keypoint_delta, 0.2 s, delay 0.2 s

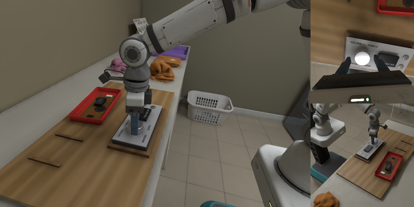R -39 323 407, 0 100 0, -3 0 100, 71. Camera 1258, 4 52 85, 100 -7 0

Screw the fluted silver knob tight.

R544452493446497509447490509
